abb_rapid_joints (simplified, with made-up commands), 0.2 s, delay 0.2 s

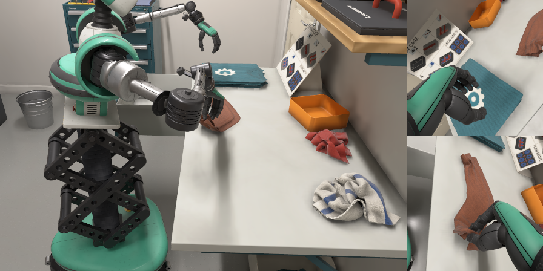R joints 84 57 -85 128 64 -65 35, 409 -91 870, -14 -10 -99, 76 63 -16, 0, tips 15 35 125, 21 49 125, 6 51 126, -12 47 122, -28 49 109. L joints 72 71 -50 82 98 -71 -32, 564 404 974, 0 0 -100, -79 61 0, 45, tips 15 -16 124, 21 -77 125, 4 -77 125, -12 -77 121, -28 -80 109. Torso joints 221. Base. Camera 30 -1280 1520, 25 82 -51, 96 -28 2
T_ROB_R: MoveAbsJ [83.8,57.2,-85.4,128.3,64.1,-65.1,34.8], v10, fine, tool0;
T_ROB_R: g_MoveTo 0.0;
T_ROB_R: Set_thumb [15.5,35.1,125.1];
T_ROB_R: Set_index [21.3,49.3,125.3];
T_ROB_R: Set_middle [6.3,50.6,125.6];
T_ROB_R: Set_ring [-12.2,46.8,122.1];
T_ROB_R: Set_little [-27.6,49.0,109.5];
T_ROB_L: MoveAbsJ [72.1,70.5,-50.2,81.8,97.9,-70.9,-31.9], v10, fine, tool0;
T_ROB_L: g_MoveTo 45.5;
T_ROB_L: Set_thumb [15.1,-16.5,124.4];
T_ROB_L: Set_index [20.8,-76.7,125.1];
T_ROB_L: Set_middle [4.0,-77.2,125.3];
T_ROB_L: Set_ring [-12.3,-77.3,121.2];
T_ROB_L: Set_little [-27.6,-79.6,109.3];
Set_torso [221.2];
Set_base [0.0,0.0,0.0];

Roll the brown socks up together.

T_ROB_R: MoveAbsJ [89.6,36.7,-86.6,105.2,77.3,-78.9,27.9], v500, fine, tool0;
T_ROB_R: Set_thumb [21.9,80.5,99.0];
T_ROB_R: Set_index [17.9,24.0,112.5];
T_ROB_R: Set_middle [4.8,38.0,119.1];
T_ROB_R: Set_little [-27.5,49.8,109.4];
T_ROB_L: MoveAbsJ [72.1,70.6,-50.2,81.8,98.0,-70.9,-31.9], v10, fine, tool0;
T_ROB_L: g_MoveTo 45.8;
T_ROB_L: Set_thumb [14.9,-16.6,124.7];
T_ROB_L: Set_index [21.0,-77.6,125.1];
T_ROB_L: Set_middle [3.9,-77.9,124.5];
T_ROB_L: Set_ring [-12.3,-77.4,121.2];
T_ROB_L: Set_little [-27.0,-79.8,109.2];
